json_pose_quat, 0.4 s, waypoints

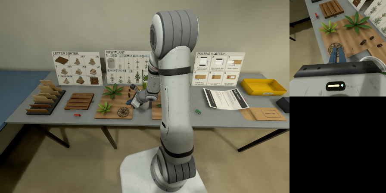R 490 112 126, 43 58 -69, 81 -59 1, 7. Base. Camera -1 129 739, 63 -17 -75, -26 -97 0
{"arm": {"position": [0.490, 0.112, 0.126], "rotation": [0.174, -0.818, -0.420, -0.352], "gripper": 0.007}, "base": [0.000, 0.000, 0.000]}

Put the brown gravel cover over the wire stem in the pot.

{"arm": {"position": [0.493, 0.135, 0.052], "rotation": [0.192, -0.798, -0.449, -0.354], "gripper": 0.027}}
